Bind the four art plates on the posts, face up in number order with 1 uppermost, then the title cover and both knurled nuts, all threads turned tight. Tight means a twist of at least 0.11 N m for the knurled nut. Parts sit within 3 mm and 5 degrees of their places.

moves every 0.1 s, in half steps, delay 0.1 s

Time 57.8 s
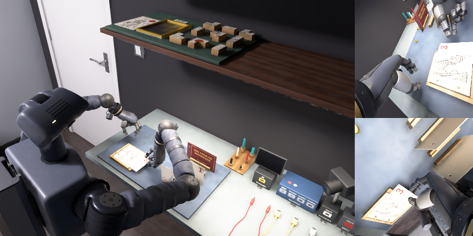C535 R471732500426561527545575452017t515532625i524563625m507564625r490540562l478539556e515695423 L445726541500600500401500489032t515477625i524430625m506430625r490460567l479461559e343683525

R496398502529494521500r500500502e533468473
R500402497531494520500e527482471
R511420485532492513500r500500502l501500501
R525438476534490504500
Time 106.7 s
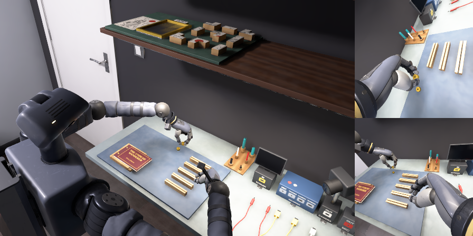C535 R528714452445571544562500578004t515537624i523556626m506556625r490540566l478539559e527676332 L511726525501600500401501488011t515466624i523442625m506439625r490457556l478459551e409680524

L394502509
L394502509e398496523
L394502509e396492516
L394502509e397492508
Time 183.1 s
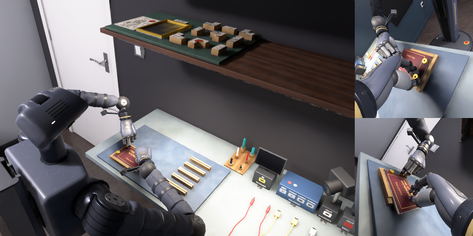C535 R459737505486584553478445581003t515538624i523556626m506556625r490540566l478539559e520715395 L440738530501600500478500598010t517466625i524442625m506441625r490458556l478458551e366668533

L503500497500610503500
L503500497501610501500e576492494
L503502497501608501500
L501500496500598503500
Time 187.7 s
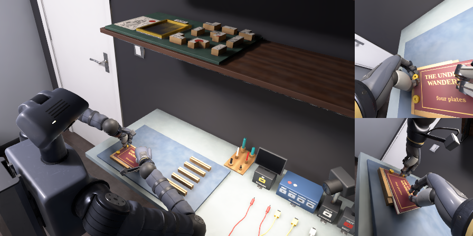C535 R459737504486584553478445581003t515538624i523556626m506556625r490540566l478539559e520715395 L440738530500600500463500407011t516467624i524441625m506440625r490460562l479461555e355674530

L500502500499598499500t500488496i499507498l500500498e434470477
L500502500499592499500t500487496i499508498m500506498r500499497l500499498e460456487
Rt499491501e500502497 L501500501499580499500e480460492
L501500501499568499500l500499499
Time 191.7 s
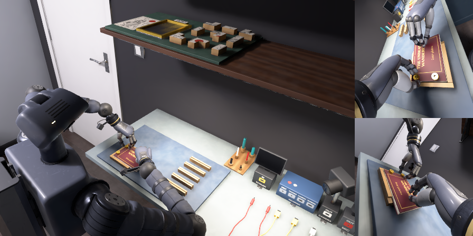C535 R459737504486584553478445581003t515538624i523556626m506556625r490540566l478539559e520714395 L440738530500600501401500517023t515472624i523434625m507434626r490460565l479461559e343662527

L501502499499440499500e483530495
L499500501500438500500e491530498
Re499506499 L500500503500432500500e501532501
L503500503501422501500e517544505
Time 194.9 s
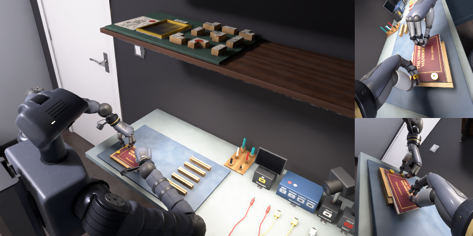C535 R459738504486584553478445581003t515538624i523556626m506556625r490540566l478539559e520715395 L440738530500600500404500527011t516467624i524441625m507440625r489457556l478458551e343665527

L501500499500588500500
L501500499500598500500e575510522
Rt500491503 L501500499499606501500
L501500499499608501500
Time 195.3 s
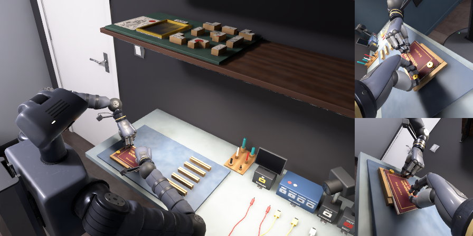C535 R459737505486584553478445581004t515537623i523556626m506556625r490540566l478539559e520715395 L440738530500600501441500581011t516467624i524441625m507440625r489457555l478458550e354667530

Rt500492503 L501500499500610500500e602504513
L501500499501610501500
L501500499501610501500e592496500
L501500499500610503500
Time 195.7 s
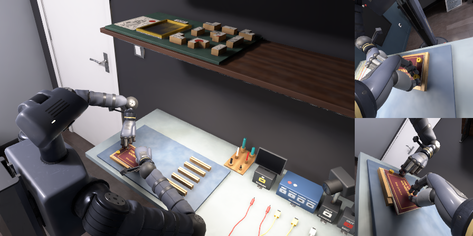C535 R459737505486584553478445581003t515538625i523556626m506556625r490540566l478539559e520714395 L440738530501600500518500598011t516467624i524441625m507441625r489457555l478458550e374668533

L501500499500610503500e572490493
L501500499501602501500
L501500499501590501500m499505498
L501500499501566501500t499493498i499503499m500503499
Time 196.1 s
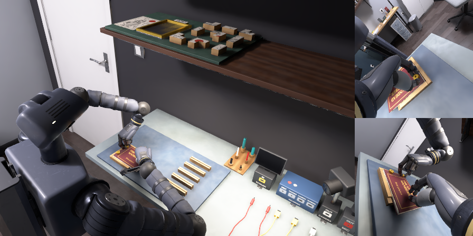C535 R459737504486584553478445581003t515538625i523556626m506556625r490540566l478539559e520714395 L440738530501600499582500558011t516467624i524441625m507441625r489457555l478458550e389667532

Rt500491501 L501500499501536501500t499500500i500501500m501500500
L500500497501496501500t500502500i500499500m500499500e501492499
L499500499501456501500t500503500i500498500m500497500
Rt499491502 L499500501501424501500t500503500i500497500m500496500
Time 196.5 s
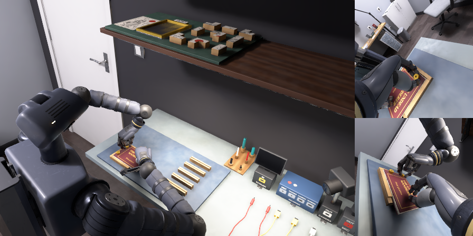C535 R459738505486584553478445581003t515538624i523556626m506556625r490540566l478539559e520714395 L440738530500600500589500546015t517469624i524439626m507440625r489457555l478458550e391666531

L499502501500404500500t500503500i500497500m500496500
L499502501500394500500t500501500i500497500m500497500r500501501l500501501e441508508
L499502501500392500500t499501500r500501502l501503503
L499500501500392500500i500498500r500502506l500501504e418502503
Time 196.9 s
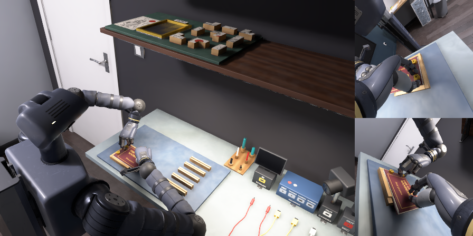C535 R459738504486584553478445581003t515538624i523556626m506556625r490540566l478539559e520715395 L440738530500600500536500593021t516472624i524436625m507435625r489457556l478459551e383668533

L499500501500390500500r500501504l501501506
L499500501501390499500r500501507l501501505e401496493
L500500500500390497500l500500503
L500500500500392497500r500501504l500500502
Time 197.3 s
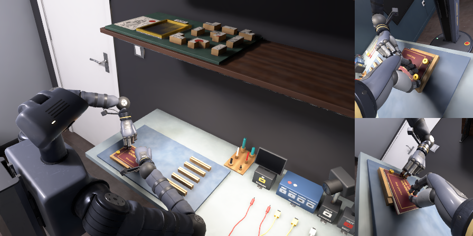C535 R459738504486584553478445581003t515538624i523556626m506556625r490540566l478539559e520714395 L440738530499600500456499590022t516472624i524434625m507435625r490459563l478461557e364668532

Re497502500 L500500500500394500500l501500502e416484477
L500500500500404500500l501500501e435474479
L500500500501422499500l501500501
Rt500492502 L500500497501436499500
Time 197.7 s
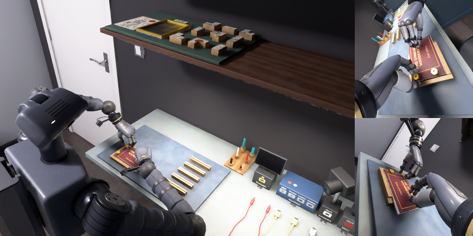C535 R459737505486584553478445581003t515538624i523556626m506556625r490540566l478539559e520714395 L440738530499600500407499536023t516472624i524434625m507435625r490460566l479461559e346665528

L500500497500440500500
L501500499499440499500
L500502500499438499500e486514495
Rt500492503e500502500 L500500500500438500500e490526496
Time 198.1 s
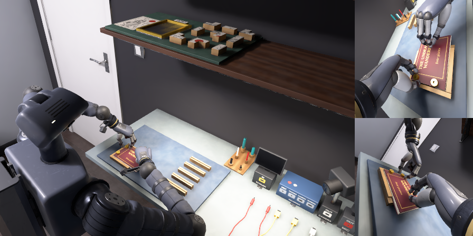C535 R459738504486584553478445581003t515538624i523556626m506556625r490540566l478539559e520714395 L440738529500600500400500491023t516472624i524434625m507435625r490460566l479461559e341663526

Re501502499 L500500503500434500500e499532499
L503500503500424500500e514534505
L503502503500412500500
L503500503500402500500
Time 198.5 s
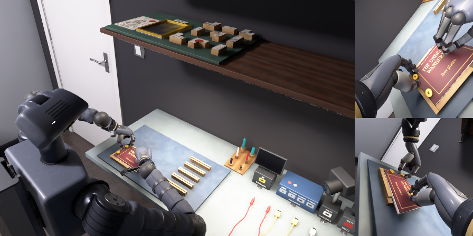C535 R459737504486584553478445581002t515539625i523556626m506556625r490540566l478539559e520714395 L440738529500600499419499442023t516472624i524434625m507435625r490460566l479461559e341670526

Rt500491501 L503500503500396500500
Rt500490501 L501500501501402501500
L501502501501416501500t499497500i499503500m500503500e586510519
L500502500500450503500t499495500i499505500m500505500
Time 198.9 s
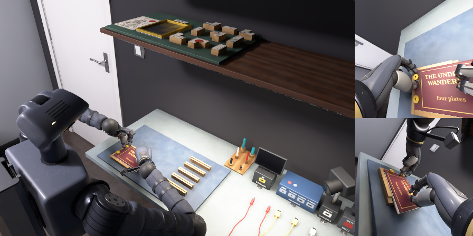C535 R459738504486584553478445581003t515538624i523556626m506556625r490540566l478539559e520714395 L440738530501600500478500403022t516472624i524434625m507435625r490460566l479461559e356675531

L500500500500484503500i500505500m500505500
L499502501499500501500t500495500i500505500m500505500
Lt501500500i500505500m499500500
Li500506500
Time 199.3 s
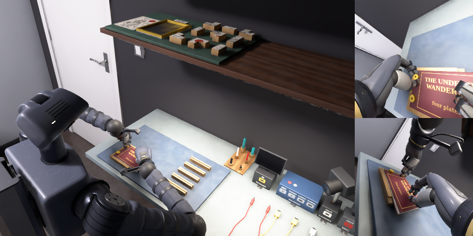C535 R459737505486584553478445581003t515538624i523556626m506556625r490540566l478539559e520714395 L440738530500600500491500400014t515468625i524440626m507439626r490460566l479461559e363675532

Lt500494498i500502499m499504498
Lt500489497i499503498m500506498r500499498l500500498
Lt500491498i499501499m500505499r500500497
L500500500500502500500t500491498i499503499m500504499l501500497
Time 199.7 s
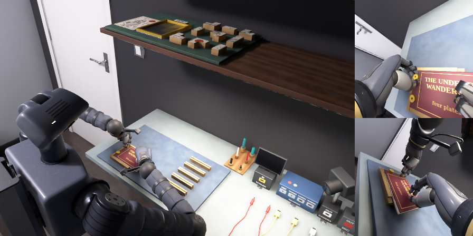C535 R459738505486584553478445581003t515538624i523556626m506556625r490540566l478539559e520714395 L440738530500600500491500400012t515467624i524441625m506440625r490459565l479460558e363675532

L500500500500526500500t501487496i499506498m500507497r500500497
L499500501500556500500t501485495i498508497m500508496r500500497l501499498
L499500501500582500500t501484495i498508497m500509496l500500498
Rt499491503 L500500500500600500500t500483494i498508497r500500497l500500498
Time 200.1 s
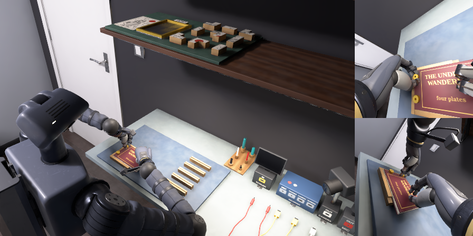C535 R459738505486584553478445581003t515538624i523556626m506556625r490540566l478539559e520714395 L440738530499600500464499407011t516466624i524441625m506440625r490460561l479460556e357674531

L500500500501602499500t500481493i499509497m499510496l500500498e421478474
Re499502499 L500500500499596499500t500479492i499510496m499511495r500499497l500499498e445462480
Re500502497 L500500500499586499500l500499498e471456490
Re494510497 L501500501499572499500r500499498l500499498
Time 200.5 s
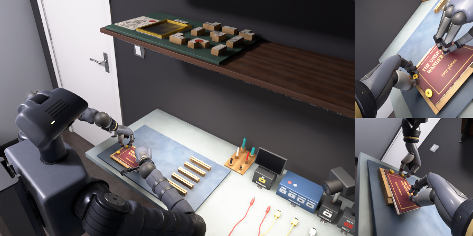C535 R459737504486584553478445581003t515538625i523556626m506556625r490540566l478539559e520714395 L440738529499600500411499455009t515465624i524442625m505440625r490459558l478459553e342669526

L500500503499562499500r500499498e500476497
Rt499490501 L500500503501560499500
L503500503501560499500
L503500503500562500500r500498499l500499499
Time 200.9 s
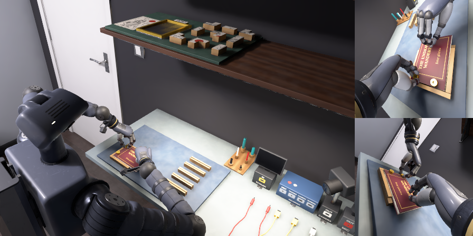C535 R459737504486584553478445581003t515538624i523556626m506556625r490540566l478539559e520715395 L440738530500600500400500501009t515466624i524443625m505440625r490458556l478459551e341663526

L501500501500562500500
L501500501500568500500
L501500501500584500500
L503500500499596501500e572510523
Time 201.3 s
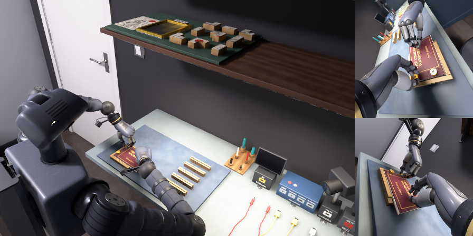C535 R459737505486584553478445581004t515538624i523556626m506556625r490540566l478539559e520715395 L439738530500600501412500548009t515466624i525442625m505440625r490457555l478458550e345665528

L503500500499604501500
L503500500500608500500e596506520
Rt500491502 L504500498500610500500
L503498497500610503500
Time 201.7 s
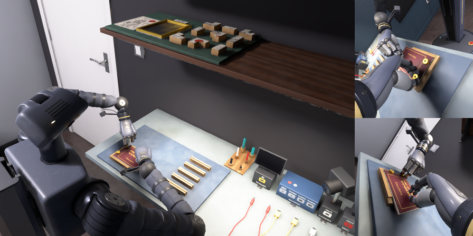C535 R459737505486584553478445581004t515537624i523556626m506556625r490540566l478539559e519715395 L440738530501600500470500595009t515466624i525442625m505440625r490457555l478458550e362667532

L503500497500610503500e598496503
Rt500492502 L503500497500610503500
L501498496500610503500
L501500496501608501500e562490492
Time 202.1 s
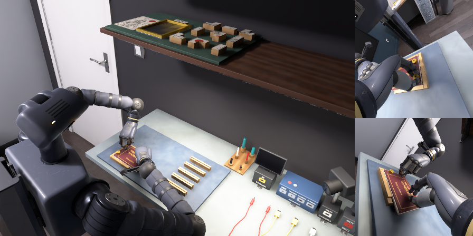C535 R459737505486584553478445581004t515537624i523556626m506556625r490540566l478539559e520715395 L440738530501600500548500587009t516466624i525442625m505441625r490457555l478458550e381667533

L500500497501596501500
L500498497500578503500t500485495i498506498m500507497
L500500497502548504500t500496499i499502499m500502499
L500500497501514501500t500501500i500499500m500499500
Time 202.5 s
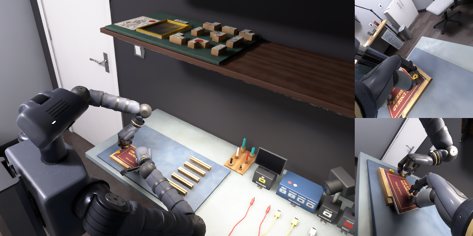C535 R459737505486584553478445581003t515538624i523556626m506556625r490540566l478539559e520715395 L440738530501600499591500542010t516466624i524442625m505441625r490457555l478458550e391665532

L500500497501474501500t500502500i500498500m500498500
Rt500492502 L500500500501440501500t499503500i500497500m500497500e485506502
L500500500499416501500t499504500i500496500m500495500
L500500500500404500500i500495500r500501502l500501501e452510508
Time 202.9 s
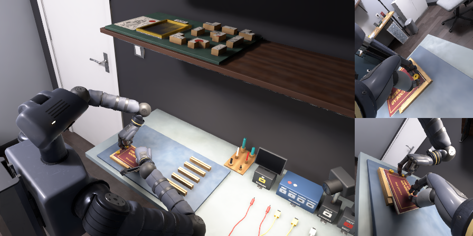C535 R459737504486584553478445581003t515538624i523556626m506556625r490540566l478539559e520715395 L440738530500600500577499564016t516469624i525439625m506438625r490457555l478458550e390666532

L499502501500400500500i499497500r500502506l501502505
L499500501500398500500i499498500m501499500r500504506l501502507e427502506
L497500500500398500500r500502506
L499500501499398499500r500500504l500500503
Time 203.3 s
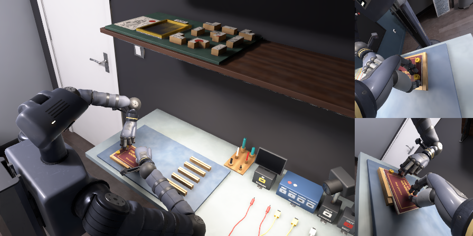C535 R459737504486584553478445581003t515538624i523556626m506556625r490540566l478539559e520715395 L440738530500600501511499599022t515472624i524435625m506434625r490460561l478460556e378667533

L499500501499398499500r500499503l500500502e406496493
Rt499492502 L497500500500398500500r500500502
L499500499501398499500r500500502
Re497506500 L500502500501400499500e418488479
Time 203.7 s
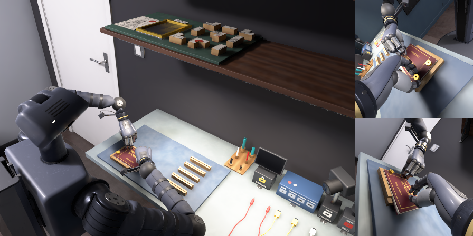C535 R459737505486584553478445581003t515538624i523556626m506556625r490540566l478539559e519715395 L440738530499600500439499579023t515472624i524434625m506434625r490460565l478460559e359667532

L500500500500412497500l500501501
L500500500500424500500e455478483
L500502500500430500500l501501501
L501500499500436500500
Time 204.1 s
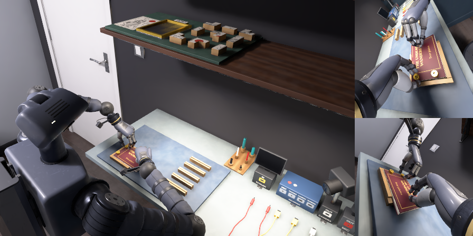C535 R459737504486584553478445581003t515538624i523556626m506556625r490540566l478539559e519715395 L440738530499600500404499527023t515472624i524434625m506434625r490460566l478461560e345664528

L500500497499440499500
L500500500499442499500e484518494
L500502500500438500500e487534496
Rt500491502 L500502503501432501500
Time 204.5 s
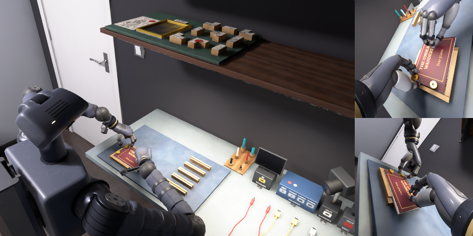C535 R459737504486584553478445581003t515538624i523556626m506556625r490540566l478539559e519715395 L440738529500600500402500482023t515472625i524434625m506434625r490460566l479461560e340663526

L503498503500428500500
L503498503500420500500
L503500503500408500500
L503500503501400499500
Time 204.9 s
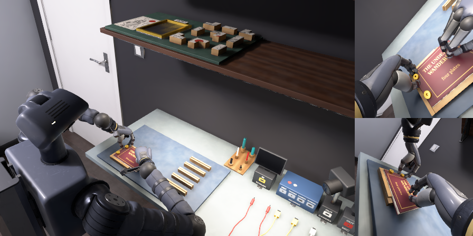C535 R459737504486584553478445581003t515538624i523556626m506556625r490540566l478539559e520715395 L440738530499600500427499432023t515472625i524434625m506434625r490460566l479461560e343668527

L501502501500398500500
L501502501500406500500
L501502501500420503500t500498500i500501500m500502500e584506515
L500502500500450503500t500495500i500504500m500505500
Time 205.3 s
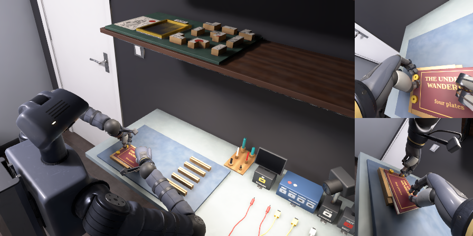C535 R459737505486584553478445581003t515538624i523556626m506556625r490540566l478539559e520715395 L440738530501600500489500401023t515472625i524434625m506434625r490460566l479461560e360672532

L500500500500484503500t500495500
Lt500495500i500504500m500505500
Rt499491502 Lt499495500i500504500m500505500
Lt499500500i500504501m500500499
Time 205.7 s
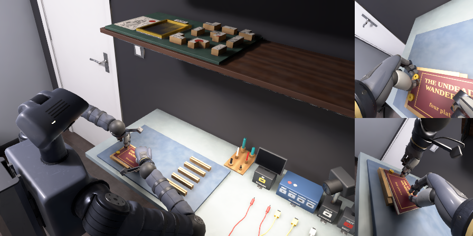C535 R459737505486584553478445581003t515538624i523556626m506556625r490540566l478539559e519715395 L440738530500600500503500400014t516468625i524439625m507439626r490460566l479461560e367672533

Lt500497499i499500500m500502499
Lt501488496i499503498m499505497r500500498l500499498
Lt502480493i499507496m499510496r500500497l500500497
L500502500500502500500t501484495i499507498m499508497
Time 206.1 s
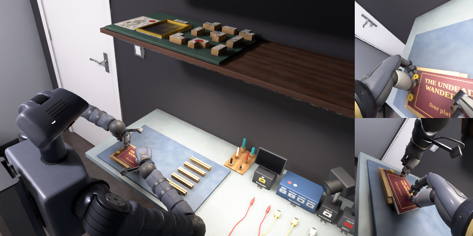C535 R459737504486584553478445581003t515538624i523556626m506556625r490540566l478539559e519715395 L440738530500600500503500400012t516467624i523440625m506440625r490460565l479461559e367672533

L500500503500524500500i499506498r500500497l501500497
L500500503500554500500r500500497
L499500501499580499500t500485495i499506498l501499498
L499502501499598499500t500482494i499507498m500508497r500500497l500500498e404486477
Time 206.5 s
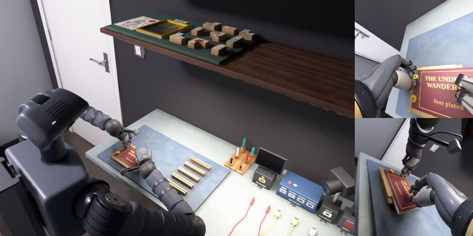C535 R459737504486584553478445581003t515538624i523556626m506556625r490540566l478539559e519715395 L440738530499600500476500403010t516466624i524440625m505441625r490460561l479461555e362671532

L499502501501602499500t500480493i498508497m500509496l500500498
L500500500501598499500t501479492i498509497m500510496r500500497l500500498e430482476
L501502501500588500500t500480492l500499498
L501502501499576499500r499499498
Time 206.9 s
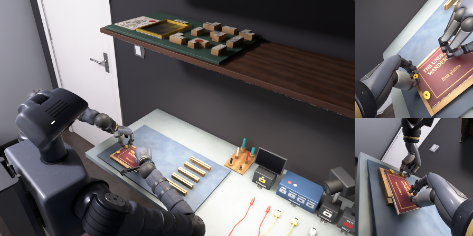C535 R459737505486584553478445581003t515538624i523556626m506556625r490540566l478539559e519715395 L440738530499600500417499444009t516465624i523440625m505440625r491460558l479460553e344668527

L501502501499568499500l500499499
L501502501499566499500
L501502501500564500500r500499499l500499499
L501502501500562500500e514494505
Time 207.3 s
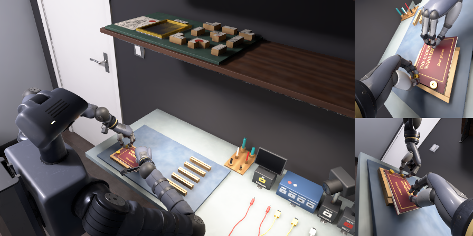C535 R459737504486584553478445581003t515538624i523556626m506556625r490540566l478539559e519715395 L440738530499600500400499491009t516465624i523441625m505441625r490459557l479459552e340666525

L501500501500562500500
L501502501500568500500r500498499e530502511
L503502500500578500500
L503502500500586500500
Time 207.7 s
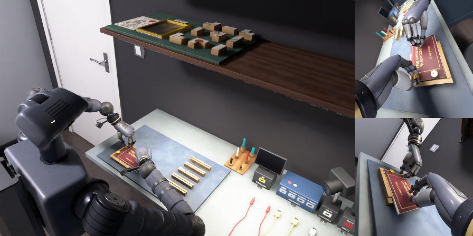C535 R459737504486584553478445581003t515538624i523556626m506556625r490540566l478539559e519715395 L439738530499600500408499539009t516465624i523441625m505441625r490457556l478458551e344665527

L503502500500596500500e572510523
L503502500500606500500
L503502497499610501500e600506519
L503502497499610501500t499481493m500510495
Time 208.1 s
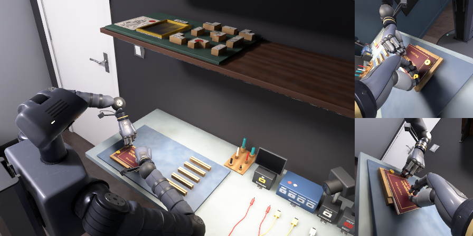C535 R459737504486584553478445581003t515538624i523556626m506556625r490540566l478539559e519715395 L440738530501600501457500590009t516465624i523441625m505441625r490457556l478458551e358668532

L501502499500610503500e598500506
L500502497500612503500
L500502497500612503500e583494495
Rt500491502 L500502497500610503500t497480493
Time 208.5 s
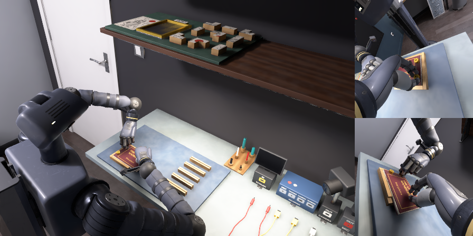C535 R459737504486584553478445581003t515538624i523556626m506556625r490540566l478539559e520715395 L440738530501600500537500593009t517466624i523441625m505442625r490457556l478458551e378668533

L500502497501598501500
L499502499501582501500e538492494
L497502500502550504500t496480492i498511496m501506497
L497502500502520504500
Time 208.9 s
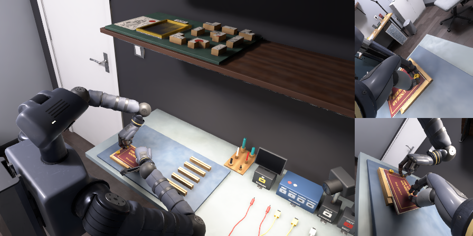C535 R459737505486584553478445581003t515538624i523556626m506556625r490540566l478539559e519715395 L440738530501600499586499551009t517465624i523439625m505443624r490457556l478458551e390666532

hold
hold
L499500501500500500500
hold
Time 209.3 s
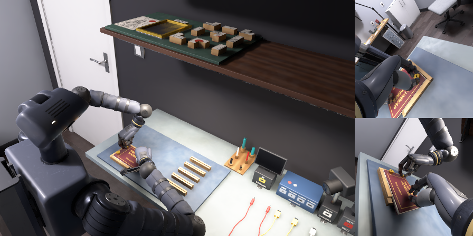C535 R459737504486584553478445581003t515538624i523556626m506556625r490540566l478539559e519715395 L440738529501600500588500548009t517465624i523439625m506443625r490457556l478458551e391666532

L499502501t495486495i499510496m500505498
Lt502490497i499505499m499505498r500500501
hold
Lt503489496i499504499r500501501l500500501
L497508503501504501500t502495498i500501499m500500499r500502502l501501503
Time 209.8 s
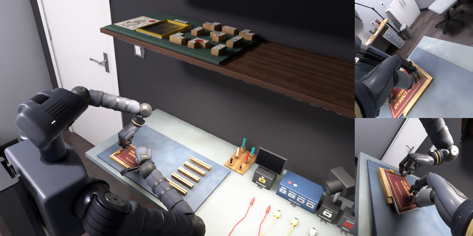C535 R459737504486584553478445581003t515538624i523556626m506556625r490540566l478539559e519715395 L440737529501600499588500548000t514459623i523443624m506445624r490457556l478458551e391666532

L497508503501506501500t501506501i501495501m501493501r500501504
L496508504501502501500t501512502i501491502m501489502r500502507l500501504
L496508504501488501500t501514502i501491502m501490502l500501503
L497508503501462501500t501516502i501492501r499500504
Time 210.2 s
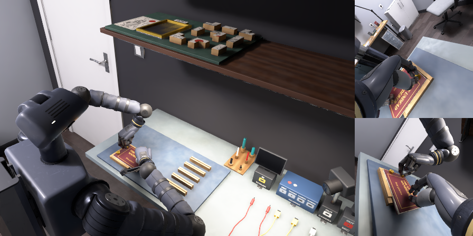C535 R459737504486584553478445581003t515538624i523556626m506556625r490540566l478539559e519715395 L440737529500600499589500546005t514460622i523440625m506440625r490459561l479460554e391666532

L499508504501438501500t502516503i500498500m500498500r500500502l500500502e479508505
Rt499491502 L500508506500416500500t502515503r500500502l500500502e462508506
L500502503500404500500t500502501e445506507
L497498500500400500500t500496500l500500502
